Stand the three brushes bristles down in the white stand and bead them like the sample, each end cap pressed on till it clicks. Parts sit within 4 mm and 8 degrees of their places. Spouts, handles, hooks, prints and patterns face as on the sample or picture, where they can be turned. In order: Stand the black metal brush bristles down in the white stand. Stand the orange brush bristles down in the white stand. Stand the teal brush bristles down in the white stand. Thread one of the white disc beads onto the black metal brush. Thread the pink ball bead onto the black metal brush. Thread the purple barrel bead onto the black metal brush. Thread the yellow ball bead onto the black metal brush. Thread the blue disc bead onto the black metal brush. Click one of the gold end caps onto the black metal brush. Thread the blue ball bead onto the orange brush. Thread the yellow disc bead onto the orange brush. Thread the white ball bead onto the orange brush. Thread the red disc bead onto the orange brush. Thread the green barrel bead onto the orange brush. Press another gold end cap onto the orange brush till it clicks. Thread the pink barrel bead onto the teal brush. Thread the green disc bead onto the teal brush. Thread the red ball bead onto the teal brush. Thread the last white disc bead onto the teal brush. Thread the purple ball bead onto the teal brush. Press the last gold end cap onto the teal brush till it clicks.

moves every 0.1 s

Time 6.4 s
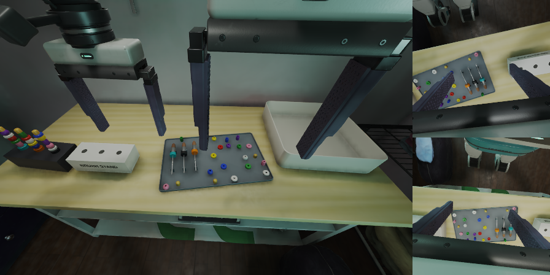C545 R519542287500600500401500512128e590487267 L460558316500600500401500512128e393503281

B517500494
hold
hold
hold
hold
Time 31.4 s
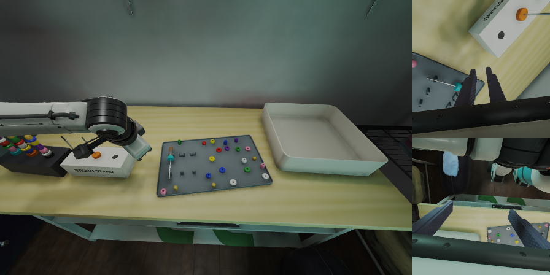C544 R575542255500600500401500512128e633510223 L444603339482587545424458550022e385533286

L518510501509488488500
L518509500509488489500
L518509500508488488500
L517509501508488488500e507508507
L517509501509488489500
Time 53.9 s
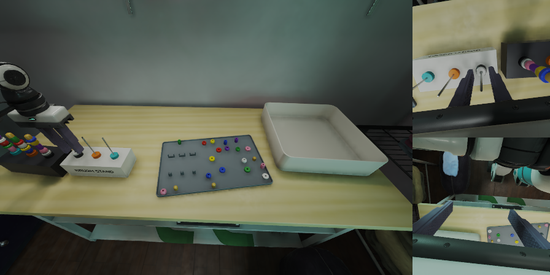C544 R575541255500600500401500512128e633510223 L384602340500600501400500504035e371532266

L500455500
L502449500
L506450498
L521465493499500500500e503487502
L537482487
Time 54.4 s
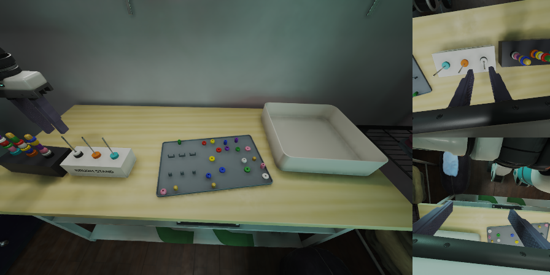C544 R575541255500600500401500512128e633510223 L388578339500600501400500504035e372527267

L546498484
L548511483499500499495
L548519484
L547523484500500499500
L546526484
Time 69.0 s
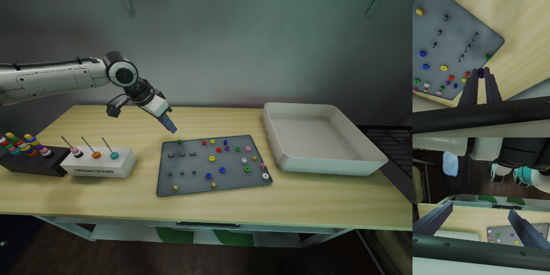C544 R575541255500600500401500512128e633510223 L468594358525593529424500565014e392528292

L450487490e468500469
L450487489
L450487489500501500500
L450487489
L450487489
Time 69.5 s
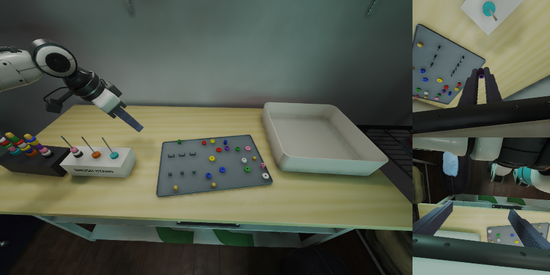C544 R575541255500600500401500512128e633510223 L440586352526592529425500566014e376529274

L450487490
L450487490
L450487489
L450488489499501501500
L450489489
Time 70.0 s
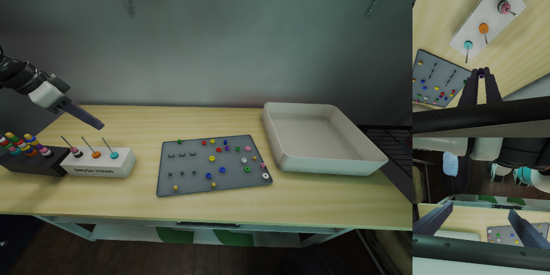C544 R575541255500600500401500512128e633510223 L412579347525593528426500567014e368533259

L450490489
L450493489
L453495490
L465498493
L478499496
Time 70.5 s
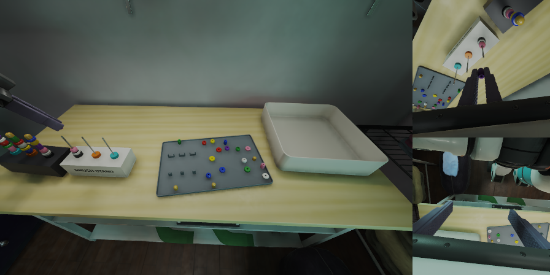C544 R575541255500600500401500512128e633510223 L387575342526593528426501567014e366535251

L490500498
L497500499
hold
hold
L500508501
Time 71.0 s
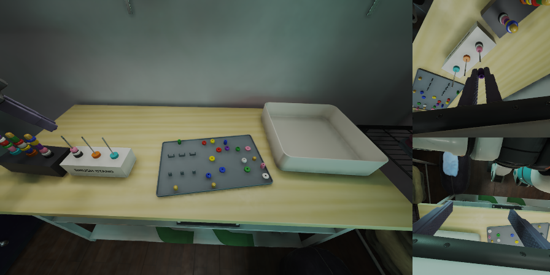C544 R575541255500600500401500512128e633510223 L384576341525593528426500567014e365535251

L500515501
L500518500
L500517500
L500516500
L500517500
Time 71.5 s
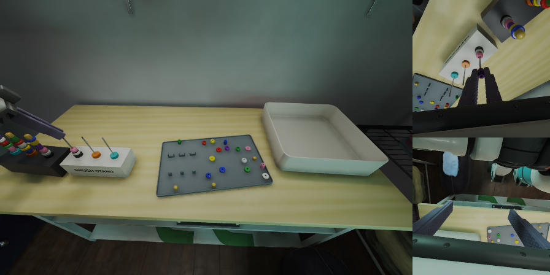C544 R575541255500600500401500512128e633510223 L384585341525593527426500567014e365536249

L500524500
L500530500
L500526500
L500517499501500500513
L500507499
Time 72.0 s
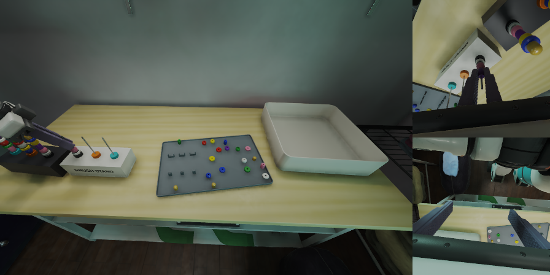C544 R575541255500600500401500512128e633510223 L384597341525593528426500567014e365538247

L500502500
hold
hold
hold
L500492500
L500482500
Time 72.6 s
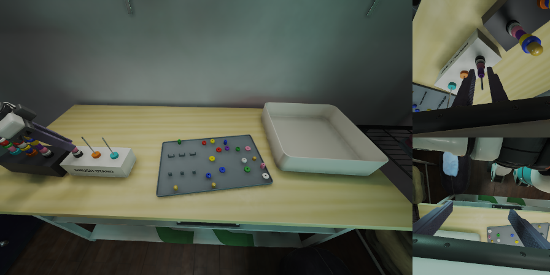C544 R575541255500600500401500512128e633510223 L384596341525593528426500567027e365538247

L501468500
L503457501
L514457504499498500500
L528465507499496500500
L540482510498493500500
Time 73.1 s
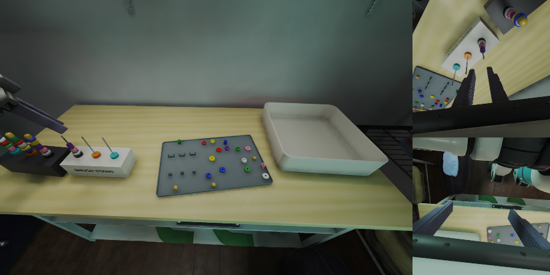C544 R575541255500600500401500512128e633510223 L391576343524593528424500565027e366535252

L547498512498491501500
L549508513498491501500
L549513513498491500500
L548516513498490500500e511495526
L547518512498490500500e513493527
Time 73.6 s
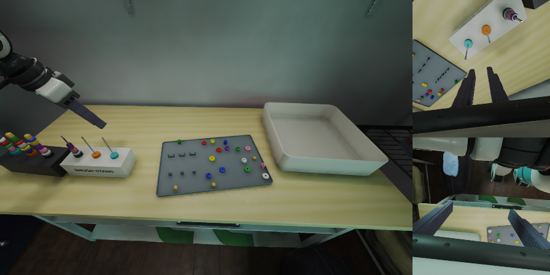C544 R575541255500600500401500512128e633510223 L417580349517594528413501550027e371533266

L547518512498490500500
L547518512498490500500
L547519512499491500500
L546519512499491500500
L546518512498490500500e529498533
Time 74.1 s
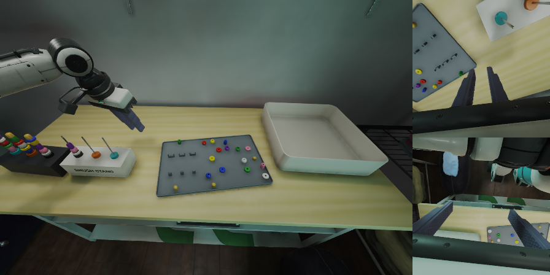C544 R575541255500600500401500512128e633510223 L443590356511595528406501533027e383532284

L546518512498490500500e532498532
L547518512499490500500e537500532
L547519512499490500500
L547519512498491500500
L547518512498491500500
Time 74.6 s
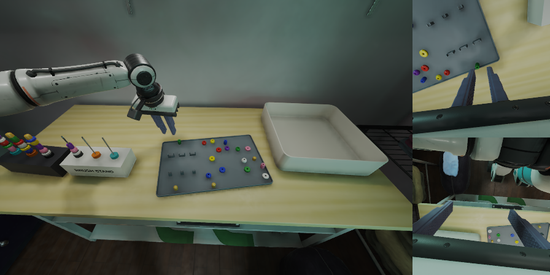C544 R575541255500600500401500512128e633510223 L469601362505597525401502515027e405532301

L547518511499490500500
L546518511499490500500e550507518
L546518512499491500500e554507515
L547518512499491500500e555510510
L545519511499491501500e558511505
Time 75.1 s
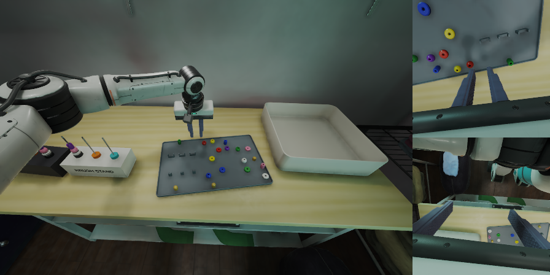C544 R575541255500600500401500512128e633510223 L495611368500598522400501496027e434537310

L542517511499491501500
L532512508500493500500
L520507505500496499500
L509503504
L503501502
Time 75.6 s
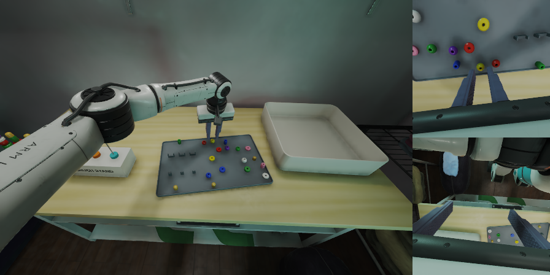C544 R575541255500600500401500512128e633509223 L510617371497598520401500485027e456542309

hold
hold
L499504500
L500508500
L500513500
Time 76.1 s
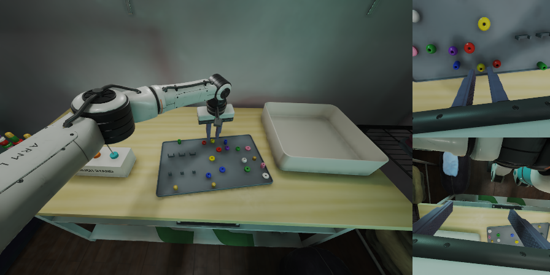C544 R575541255500600500401500512128e633509223 L510618372497598521401500485027e456543309

L500515500
L499513500
L500508500
L500505500
hold
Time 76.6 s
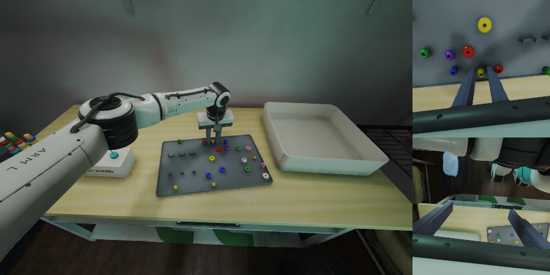C544 R575541255500600500401500512128e633509223 L510624372497598520401500485027e457546308

hold
L500499499500500500473
hold
hold
hold
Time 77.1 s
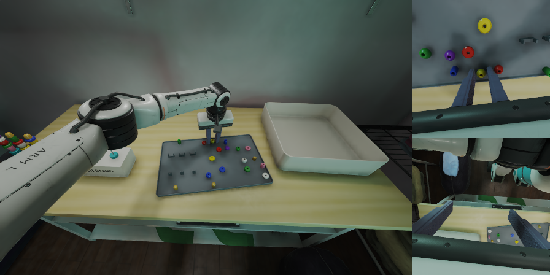C544 R575541255500600500401500512128e633509223 L510624371497598521401500485027e456546308

hold
hold
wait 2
L500493500
L499483500
L491472498
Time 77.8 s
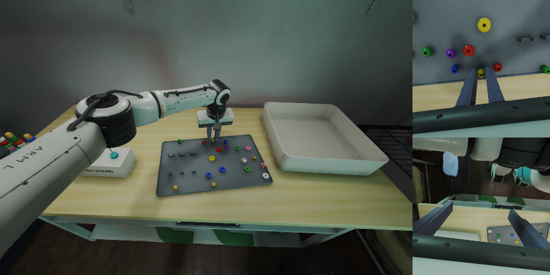C544 R575541255500600500401500512128e633509223 L510621371497598521401500485019e455544309

L480466495e470478505
L466470492e457479504
L456479489e448485500
L452484487e446487496
L452485487
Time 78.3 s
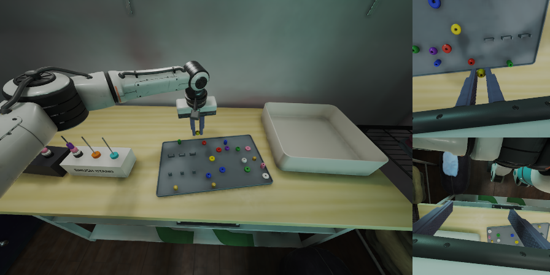C544 R575541255500600500401500512128e633510223 L491607367498598521401501486019e431535309

L452484487
L451485487
L451484488
L452484488
L452484488e461491478
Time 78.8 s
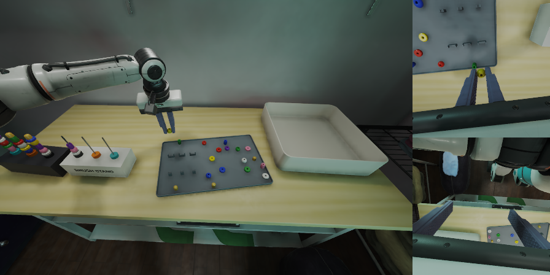C544 R575541255500600500401500512128e633510223 L464598360498598521401501486019e405531301

L452484488
L452484487
L452485488
L452485488
L452484488
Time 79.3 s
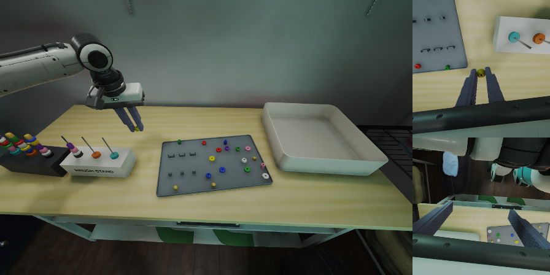C544 R575541255500600500401500512128e633510223 L438589354498598521401501486019e386529287

L452483488
L452484488500501501500e478499471
L452485488e481499472
L452486488e483500472
L451487487
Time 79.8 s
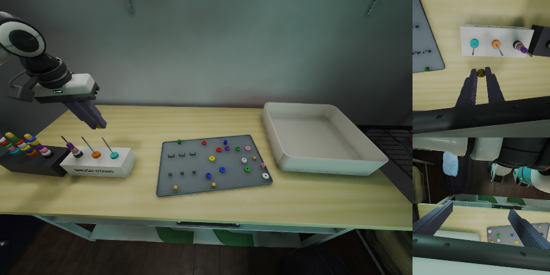C544 R575541255500600500401500512128e633510223 L414581348498598521401500487019e374529271

L451488487
L452491488
L455494489
L466497492
L478499495
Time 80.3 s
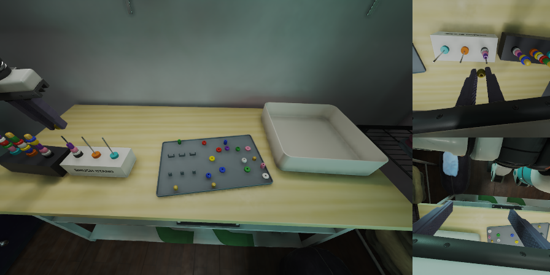C544 R575541255500600500401500512128e633510223 L387576342498598521401501487019e368532259

L490500497
L497500499
hold
hold
L501506500
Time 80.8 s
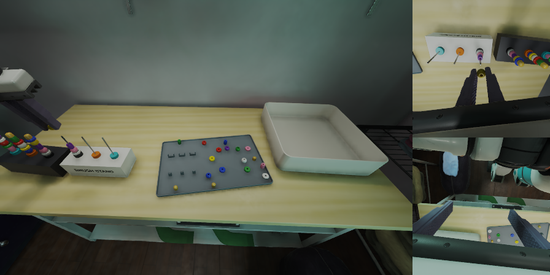C544 R575541255500600500401500512128e633510223 L384576341497598521401500486019e368533257

L501512500
L500516500
L500516501
L500514500
L500512500
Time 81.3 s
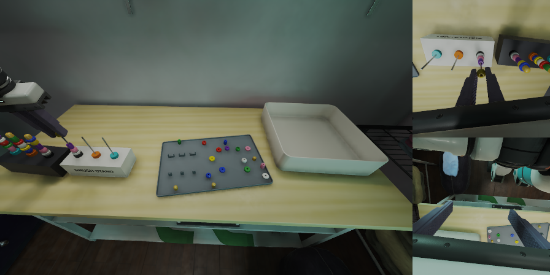C544 R575541255500600500401500512128e633510223 L384584341497598521401500486019e367534256

L500516500
L500519500
L500516500
L500512500500500500514
L500506500
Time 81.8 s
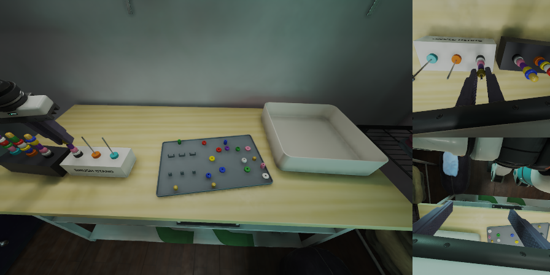C544 R575541255500600500401500512128e633510223 L384592341497598521401500486019e367536255

hold
hold
hold
hold
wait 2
L500492500
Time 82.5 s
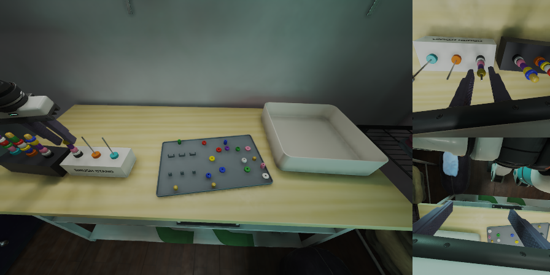C544 R575541255500600500401500512128e633510223 L384592341497598521401500486033e367536255

L501483500
L505470500
L512462500
L527468499499500500500
L541481498498500500500e508488519
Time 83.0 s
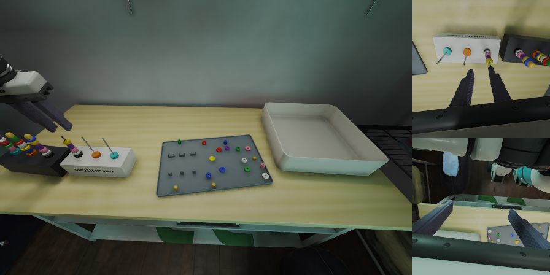C544 R575541255500600500401500512128e633510223 L393576341497598520401500486033e368533259

L549493498497500499500e509488520
L551500498497500499500
L551506498
L551509498498500499500
L551512497498500499500
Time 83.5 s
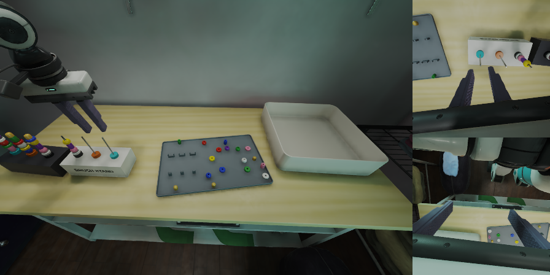C544 R575541255500600500401500512128e633509223 L421578339498599516401500486033e374528271

L550515498498500499500
L549517498497500499500e519494526
L548519498
L548519498498501499500
L548520498498501499500
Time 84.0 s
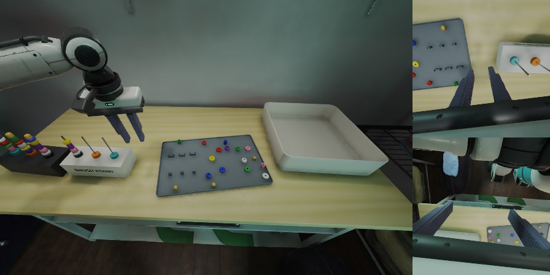C544 R575541255500600500401500512128e633509223 L448588337498599511401500487033e386527286

L547520498498500499500
L547520498498500499500
L548520498498500499500e534502525
L548520498498500499500
L547519498498500499500
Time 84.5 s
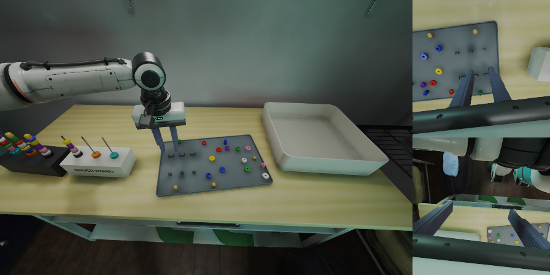C544 R575541255500600500401500512128e633509223 L471598336498600507401500486033e404529300

L547520498498500499500
L548520498498500499500
L548520498498500499500
L548519498e542507511
L547519498499500499500
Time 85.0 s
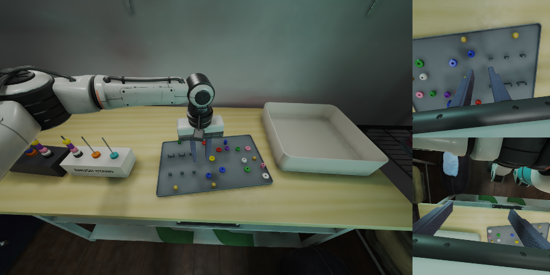C544 R575541255500600500401500512128e633510223 L501610334499600503401500486033e427534309

L546519498498500499500
L543519498498500499500
L532513499
L520508500
L509504500500500499500
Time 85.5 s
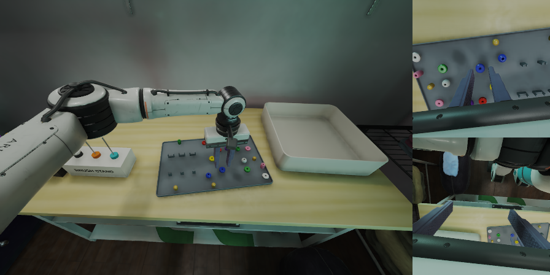C544 R575541255500600500401500512128e633510223 L518618333500600500401500486033e447540310

L503501500
hold
L500500500
hold
L500504500
L500509499
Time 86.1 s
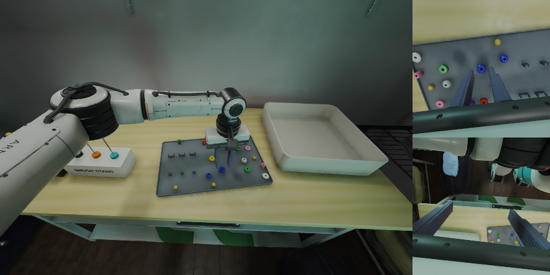C544 R575541255500600500401500512128e633510223 L518619333500600500401500486033e447541310

L500513499
L500515500
L500513500
L500509500
L500504500e500497500
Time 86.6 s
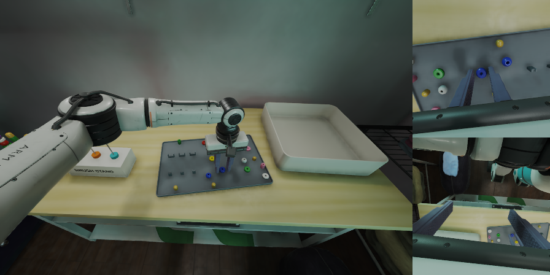C544 R575541255500600500401500512128e633510223 L518625333500600500401500486033e448545310

Le500498500
L500500500
L499501500500500500467
hold
L500500500
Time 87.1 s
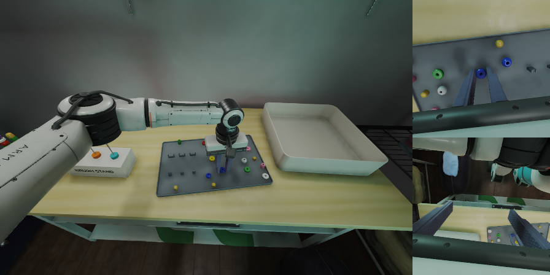C544 R575541255500600500401500512128e633510223 L518626333500600500401500486025e448545310

hold
hold
hold
L500491500
L498481500
L489470501
